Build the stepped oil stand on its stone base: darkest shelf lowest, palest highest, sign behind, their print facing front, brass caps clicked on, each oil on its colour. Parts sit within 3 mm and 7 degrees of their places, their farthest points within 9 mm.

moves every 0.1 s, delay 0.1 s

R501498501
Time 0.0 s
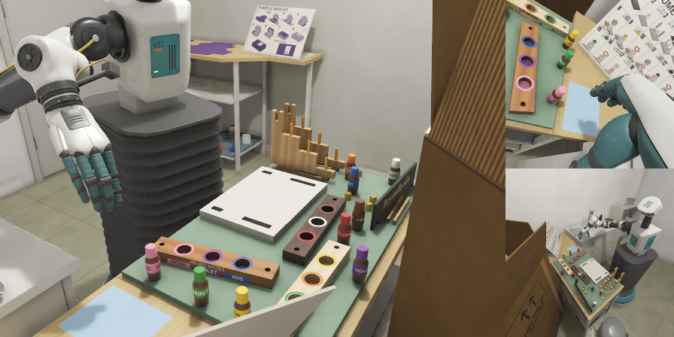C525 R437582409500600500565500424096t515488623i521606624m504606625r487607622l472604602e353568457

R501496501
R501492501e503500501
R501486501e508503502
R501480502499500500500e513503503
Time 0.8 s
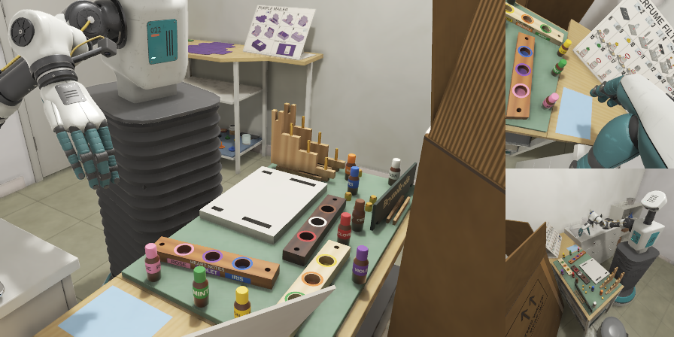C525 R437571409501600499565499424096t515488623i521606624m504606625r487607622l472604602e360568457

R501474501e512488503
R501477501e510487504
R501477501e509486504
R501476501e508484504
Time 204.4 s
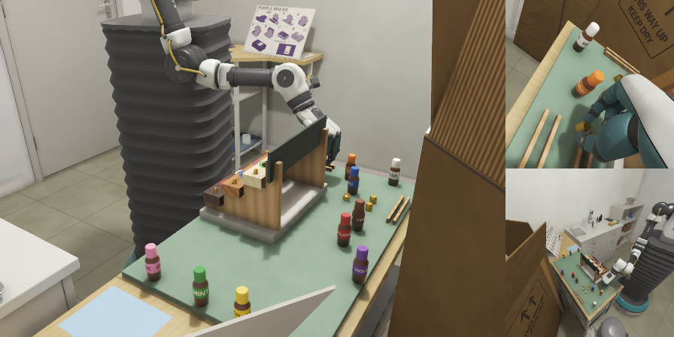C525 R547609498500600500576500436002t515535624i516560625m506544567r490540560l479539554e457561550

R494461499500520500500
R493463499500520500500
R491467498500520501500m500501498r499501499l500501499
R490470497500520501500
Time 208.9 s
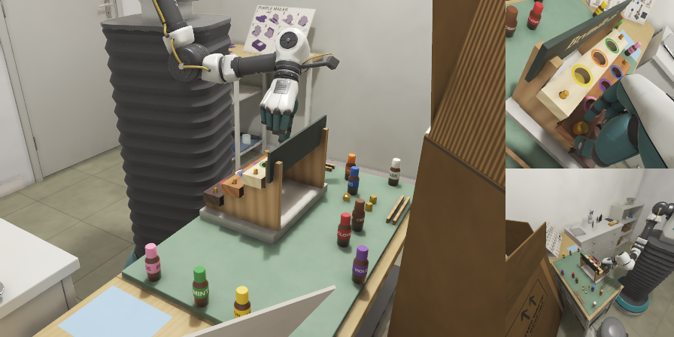C525 R521591486500600500467500406012t515528624i515566625m507544569r490541562l478539556e460559547

R496491486r500500502
R496497488m500500502r500500501
R498502494m500500502
R498504498
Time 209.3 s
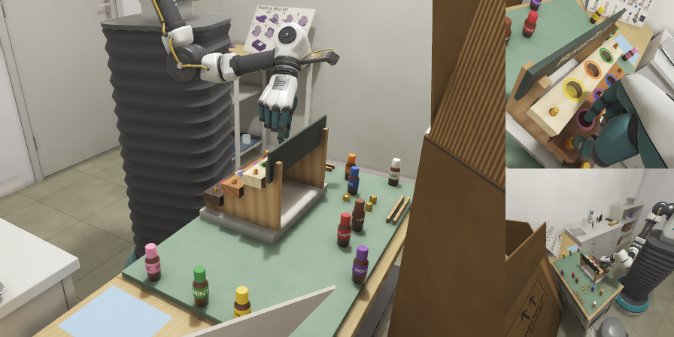C525 R520589482500600500466500406012t515528624i515566625m507544571r490540566l479539559e460559543

R499506501m499500502
R499508502
R499510503m500500502
R498512503500500501500m500500501
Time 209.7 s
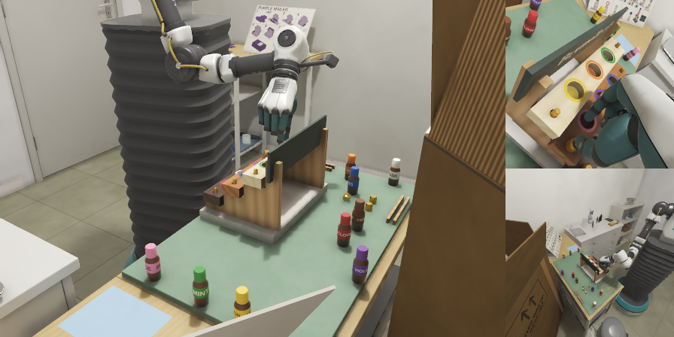C525 R520590481501600500467500406010t515530624i515566625m506544573r490540566l479539559e459559543

R498514502t500497501
R498516502
R498516502t499495502
R498517501t499494502
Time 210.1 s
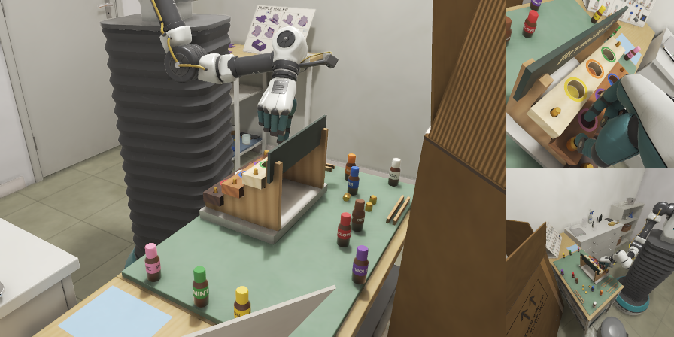C525 R520591481502600499466500406009t515531623i515566625m506544574r490540566l479539559e459559543

R498518500
Rt500493503
R497518500t500493503
Rt501493503
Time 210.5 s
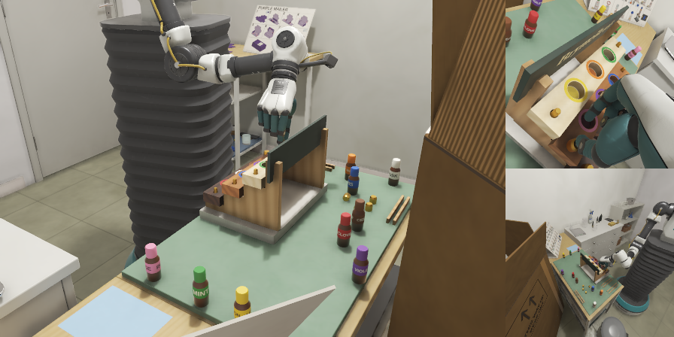C525 R520591481502600500467501406010t514530624i515566625m506544574r490540566l479539559e459559542

Rt501493502
Rt501493502
hold
R498518503
R499513504t502494502
R500507505
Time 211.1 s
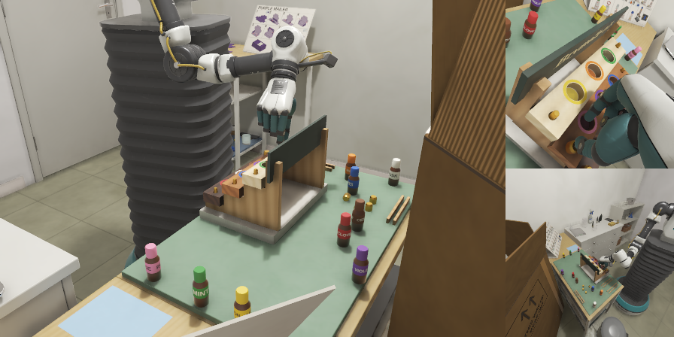C525 R520590480502600500467501406012t514528625i515566625m506544574r490540566l479539559e459559541

R500500504
R501495505t501492501
R503495512
R506498519t500509499i501495500
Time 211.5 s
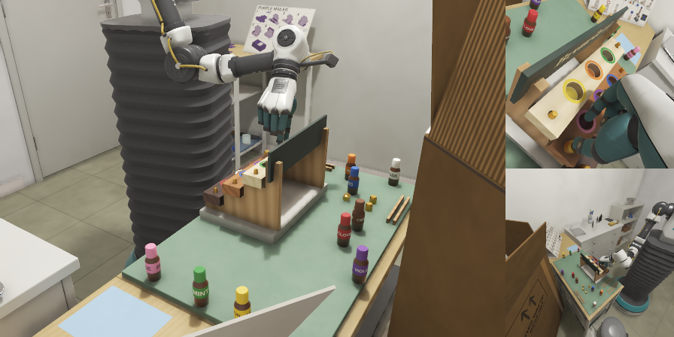C525 R520590481500600501467501406015t516525626i515566625m506544574r490540566l479539559e459559542

R504505517t499512499
R501511509t499512498i500495500
R499511502t499509499i500495500
R499507500t500507499i500495500
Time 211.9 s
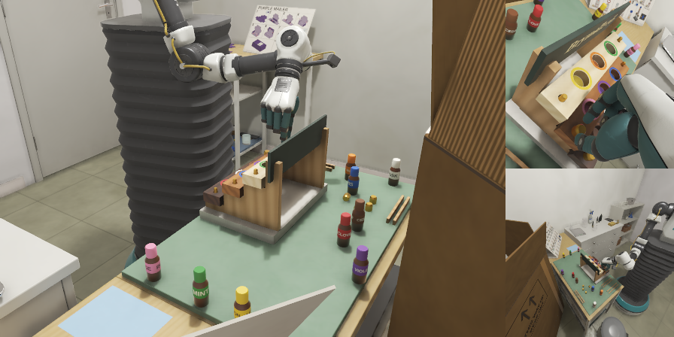C525 R521592486500600500467500406005t515533625i516561626m506544574r490540566l479539559e460559547

R500503500t500503499i500496499
Rt501505498i501494498m500500498r500500498l500501498
R500497501m500500497r500500497
R500493501l501500497
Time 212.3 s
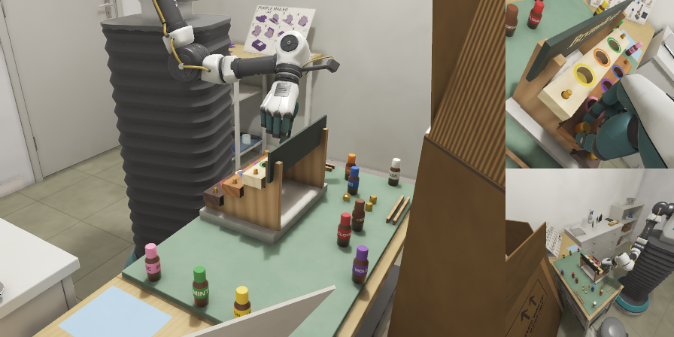C525 R521594486500600500466500406004t515534625i515561626m506544574r490540566l479539559e460559547

R500493501m500500497r500500497l501500498
hold
Rm500500497r500501498l500501498
hold
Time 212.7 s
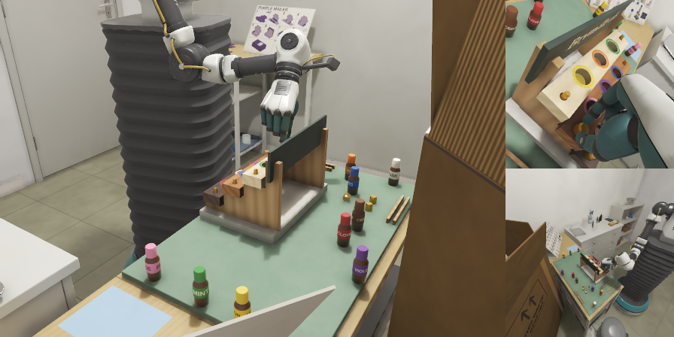C525 R521592486499600500467500406003t515534625i516560626m506544570r490540562l479539556e460559547

hold
Rt500502499i500497499
Rt500499500i500501500m500500501r500499501l500499501
Rt500497500i500502500
Rt500495500i500504500
Rt500493500i499506500m500500502r500500501l500500501
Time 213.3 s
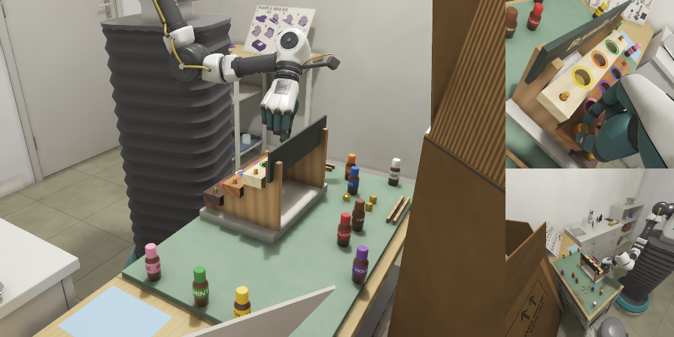C525 R521592486500600500467500406004t515534624i516560626m506544569r490540562l479539555e460559547

Rt500495500m500500502r500500502l500500502
Rm500500502
Ri500501500m500500502r500500502
R500492501m500500502r500500502l501500502
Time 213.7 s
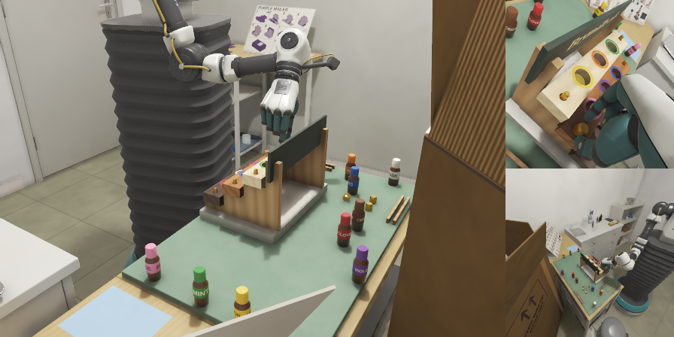C525 R521592486500600500467500406012t515528624i515566626m506544571r490540563l478539557e460559547

R500481501500499500500
R505467503500497500500m500500501r500500502
R513456507500494500500m500499501l500500501
R523451512500492500500
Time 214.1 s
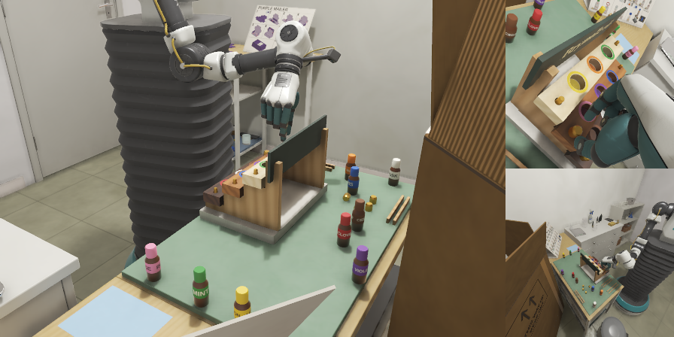C525 R522586486500600500468500405013t515528624i515566626m506544573r490540565l479539559e462559547

R530453515500492500500
R531461515500494500500
R527471513500496500500
R518482509
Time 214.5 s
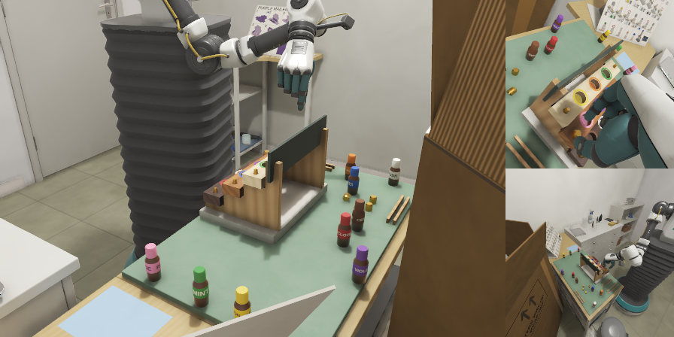C525 R532569491500600500477500403012t515528624i515566626m507543574r490540566l479539559e474554549

hold
R501496502
hold
hold
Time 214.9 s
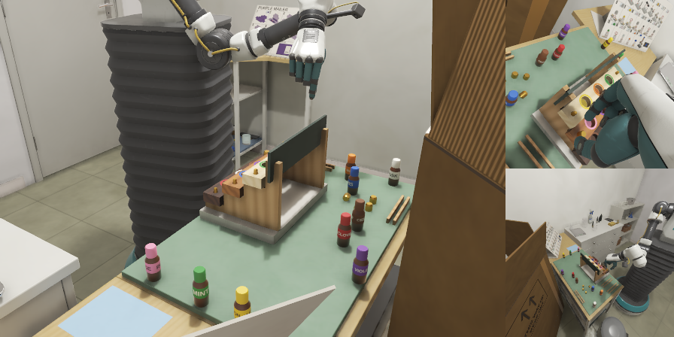C525 R537565492500600500479500402012t515528624i515566626m507543574r490540566l479539560e478551551

hold
B504493500
B511480500
B518466500
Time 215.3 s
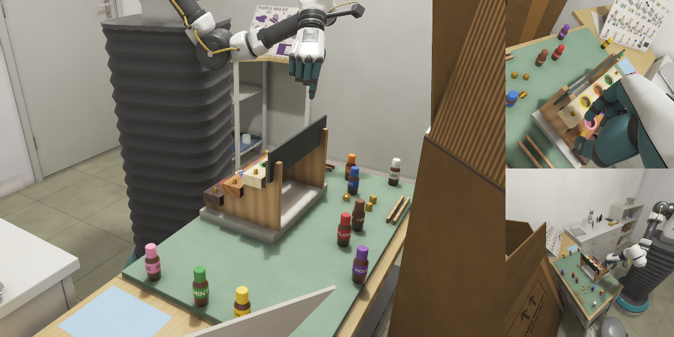C525 R537564492500600500479500402012t515528624i515566626m507543574r490540566l479539560e479551550

B523456500
B526449499
B527448499
B525452499
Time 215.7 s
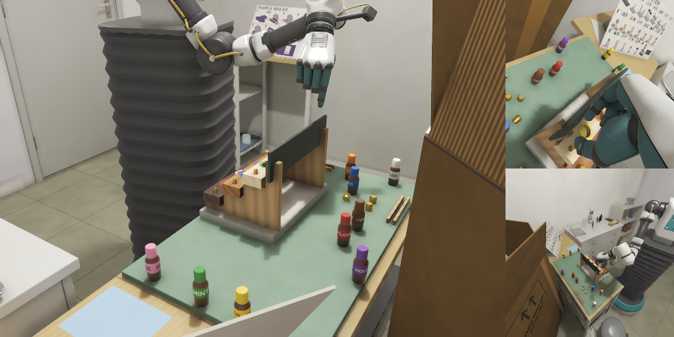C525 R540565473500600500479500402012t515528624i515566626m507543574r490540566l479539560e481551530

B520463500
B514475500
B506489500
hold
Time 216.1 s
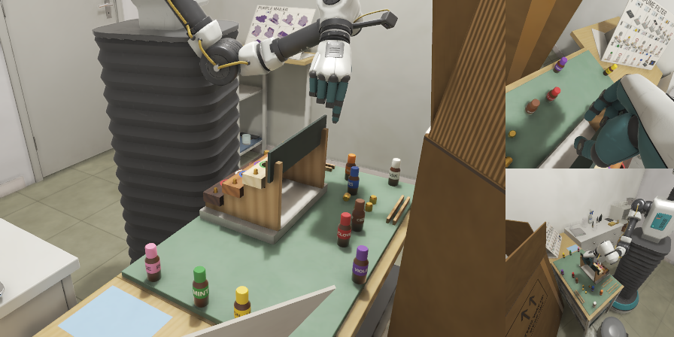C525 R543565454500600501479501402012t515528624i515566626m507543574r490540566l479539560e485551513

hold
hold
hold
hold
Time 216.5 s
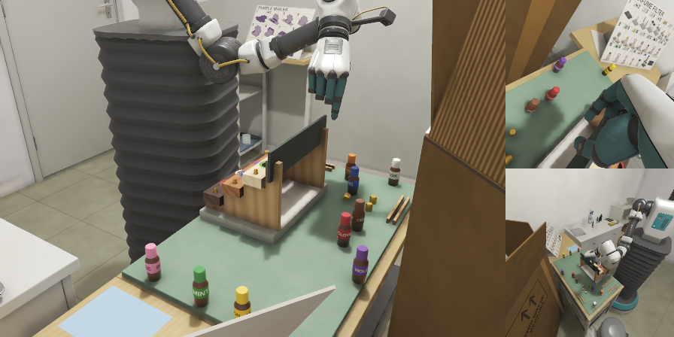C525 R543564455500600500479500402012t515528624i515566626m507543574r490540566l479539560e485551513

hold
hold
hold
hold
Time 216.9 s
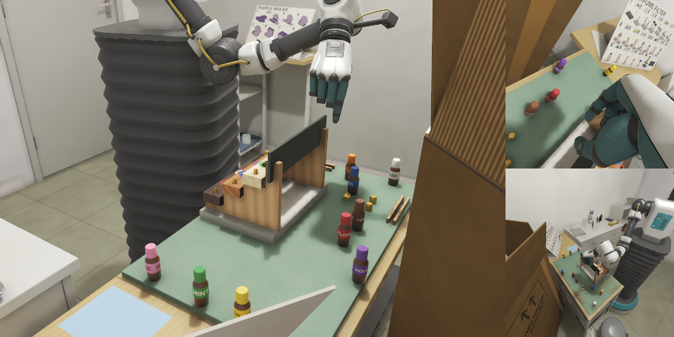C525 R544565453500600500479500402012t515528624i515566626m507543574r490540566l479539560e485551512

hold
R507505503500499500500
R516513506500497500500
R526525510500495500500
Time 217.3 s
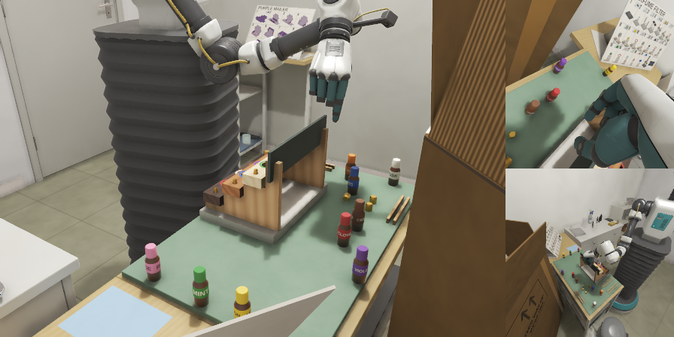C525 R544565454500600500479500402012t515528624i515566626m507543574r490540566l479539560e485551512

R531535511500493500500
R534543512500491499500
R533545512500489499500
R531547512500488499500
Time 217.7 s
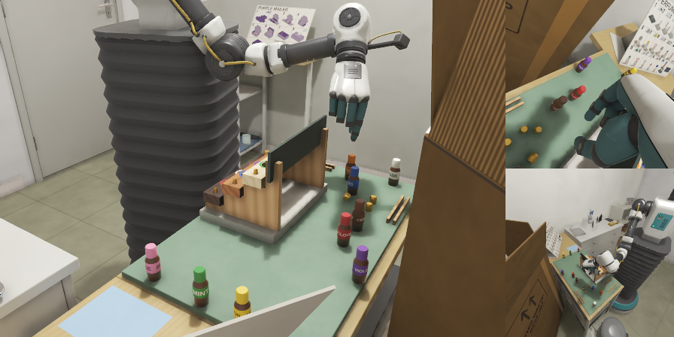C525 R556578457499600500488500401012t515528624i515566626m507543574r490540566l479539560e488549515

R529549511499486499500
R525550509499485499500
R520548508500485499500
R512541505500488499500
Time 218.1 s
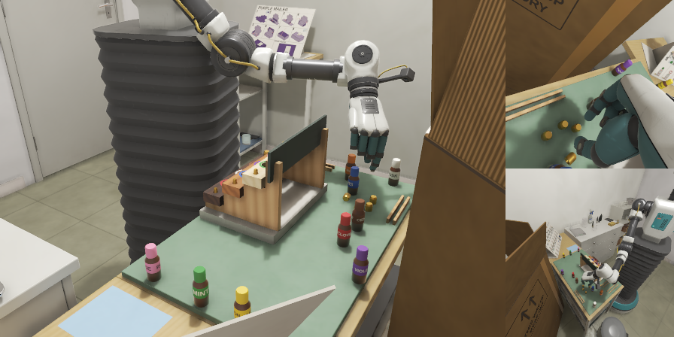C525 R567598461499600500505500400012t515528624i515566626m507543574r490540566l479539560e491547516

R506530502500492499500
R501516501500495499500
R500505501
hold
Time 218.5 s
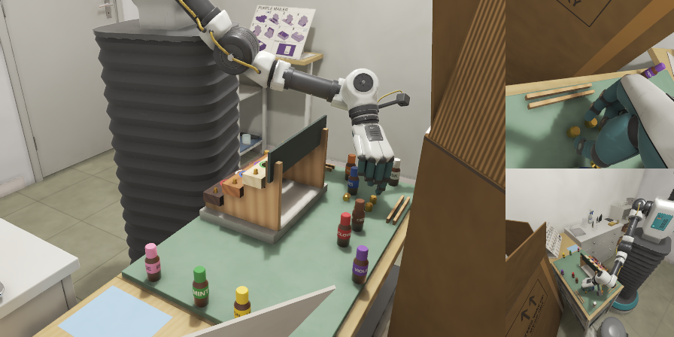C525 R571611462499600500518500402012t515528624i515566626m507543574r490540566l479539560e493545514

hold
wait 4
R500498500
hold
hold
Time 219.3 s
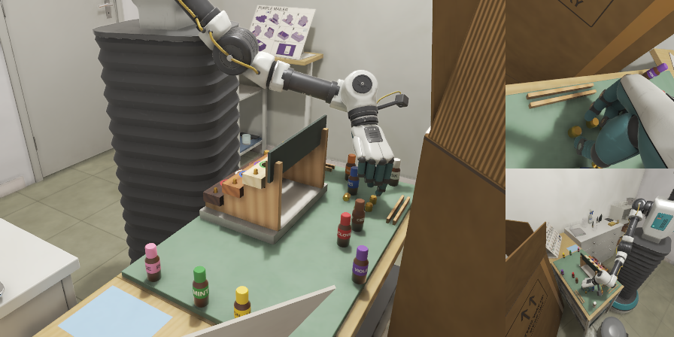C525 R571611462500600500518500402012t515528624i515566626m507543574r490540566l479539560e492545514

hold
R498503502
R498509502499501500500
R498513501
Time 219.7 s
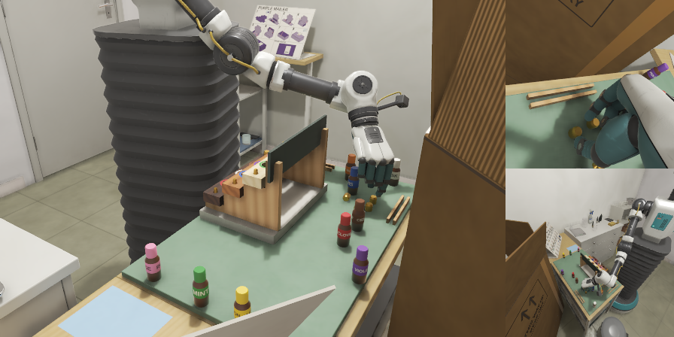C525 R571612462500600500518500402012t515528624i515566626m507543574r490540566l479539560e493545514

R499511501t500505500i500494500
R500508501
R500504501i501494500
R500501500t500504500i501494500
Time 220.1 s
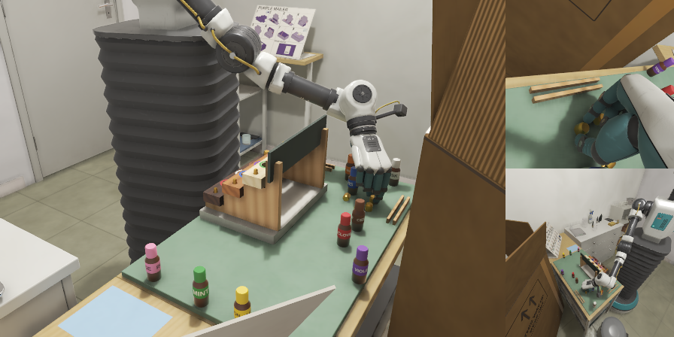C525 R571617462500600500518500402006t515531624i515561626m507543574r490540566l479539560e494544513

Rt499500500i500498500
R499499501t500504499i500494498m500500499r500500499l500500499
Rt501509497i501491496m500500497r500500497l500500497
Rt502512496i502489496l501500497
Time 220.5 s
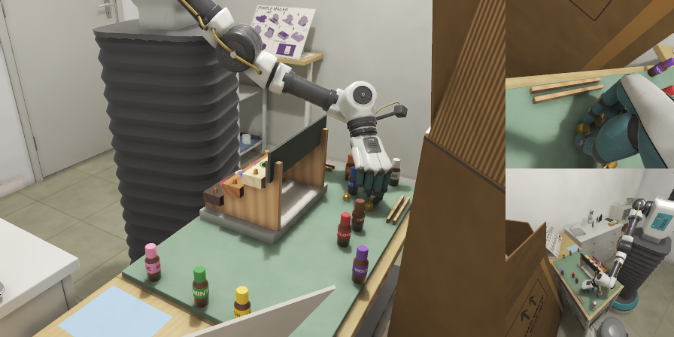C525 R571618462500600500518500402005t515532624i516559626m507543574r490540566l479539559e495544513

Rm500500497r500500497
Rt501512497i502489497m500500497r500500497l501501498
R499492501t501511497m500500497l500500498
R499482501m500500497r500500497l500500498
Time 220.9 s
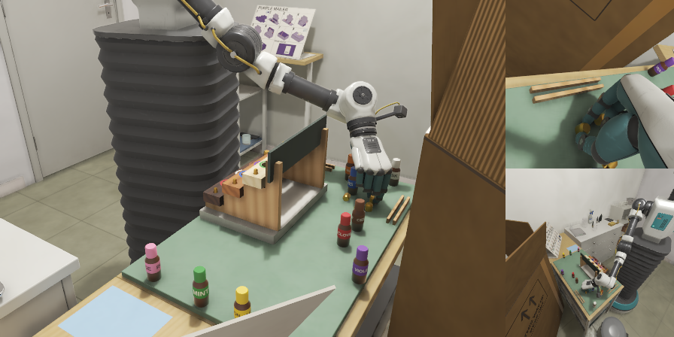C525 R571618462500600500518500402003t515533624i516559626m507543570r491540562l479540556e494544513

R496468500500501500500m500500497r500500497l500500498
R492456499500502500500
R485450496500503500500m500500497r499501497l500501498
R479448493500503500500
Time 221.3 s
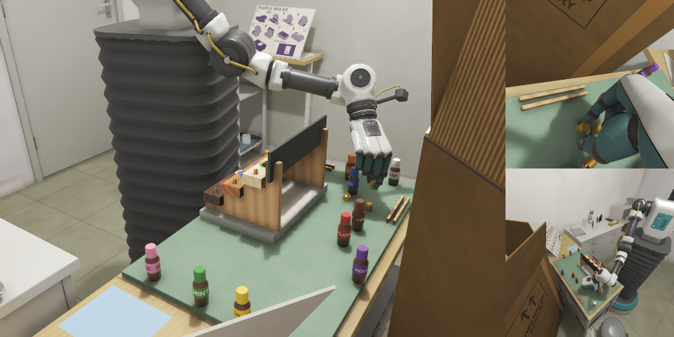C525 R569605461500600500516500401003t515533624i516559626m507544567r491540559l479540553e491547515

R472449491
R468452489500502501500m500501498r500501499l500501499
R465455487500502501500
R462458485500503500500
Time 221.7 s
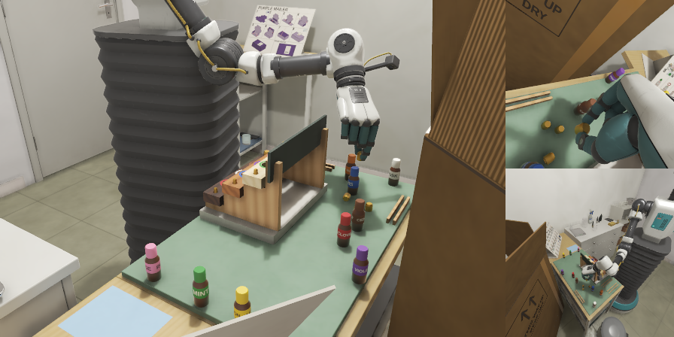C525 R558586457500600500513500401004t515533624i516559626m507544564r490541557l478541552e484552516

R459461484m500501499r500501499l500501499
R457465483
R455468482499502501500
R453472481
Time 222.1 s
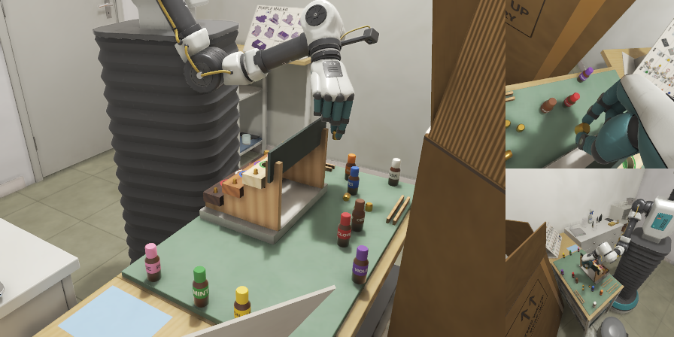C525 R542572451501600500511500401004t515533624i516559626m507545563r490542556l478542551e475556511

R451476481500502501500
R450482480500502501500
R448488479500503500500
R448497479500505500500
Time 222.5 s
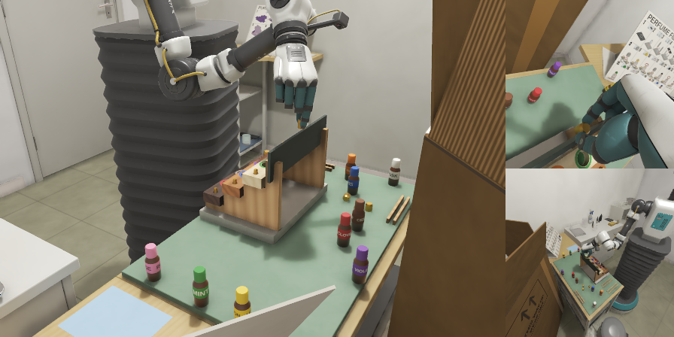C525 R523564443500600499508499400004t515533624i516559626m507545563r490542556l478542551e462559500

R452508481500507500500
R460522485500508501500
R472529490500509501500
R486529495500508501500
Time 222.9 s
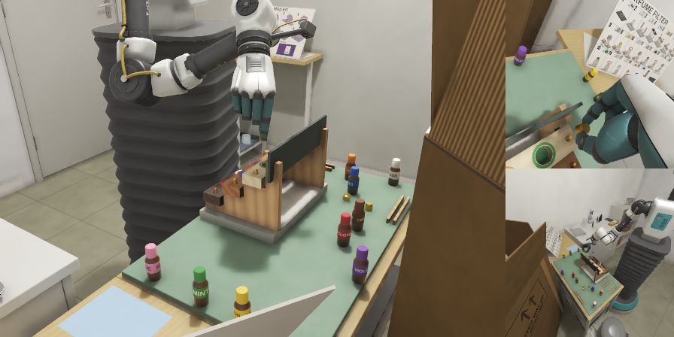C525 R505570436500600500499500400004t515533624i516559626m507545563r490542556l478542551e439557485

R496520499500506500500
R500510501
hold
hold
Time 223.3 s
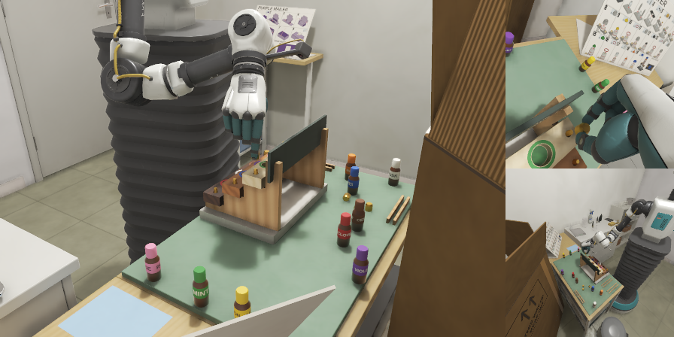C525 R503577435500600500492500400004t515533624i516559626m507545563r490542556l478542551e434557486

R500499500
R500500500
R501506500
R502512500t502511497r500501500
